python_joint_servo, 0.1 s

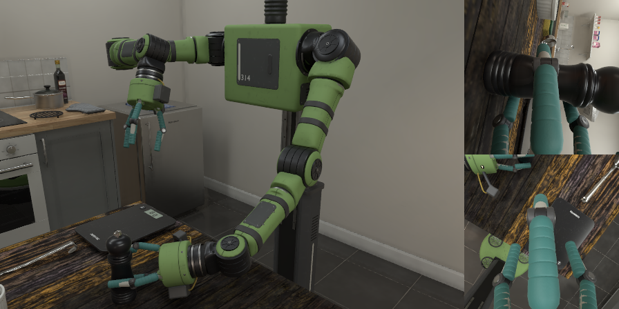R joints 87 31 -85 112 -112 78 -165, 508 -24 261, 40 22 -89, 86 -43 28, 73. L joints 29 4 5 43 92 -52 16, 650 104 52, 67 -72 -18, 48 24 84, 62. Torso joints 876. Camera 964 725 509, -68 -67 -31, -70 71 0
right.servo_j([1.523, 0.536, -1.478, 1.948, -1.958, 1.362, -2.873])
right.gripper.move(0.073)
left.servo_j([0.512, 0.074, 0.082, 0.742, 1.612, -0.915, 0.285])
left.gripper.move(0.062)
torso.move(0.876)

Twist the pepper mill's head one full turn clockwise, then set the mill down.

right.servo_j([1.520, 0.505, -1.483, 1.928, -1.967, 1.362, -2.862])
left.servo_j([0.479, 0.098, 0.041, 0.873, 1.573, -0.942, 0.337])
left.gripper.move(0.052)
